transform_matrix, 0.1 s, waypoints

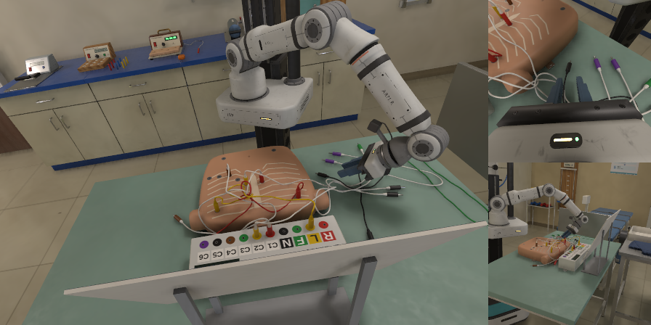R 355 432 835, -13 -76 -64, -99 16 0, 27. Base. Camera 992 486 1374, -67 -41 -62, -42 90 -14
matrix: -0.105 -0.986 -0.127 0.355 -0.632 0.164 -0.757 0.432 0.768 0.001 -0.641 0.835; gripper: 0.027
base: 0.000 0.000 0.000

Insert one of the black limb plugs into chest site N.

matrix: -0.193 -0.964 -0.180 0.352 -0.692 0.264 -0.671 0.408 0.695 -0.005 -0.719 0.827
base: -0.001 0.000 0.001
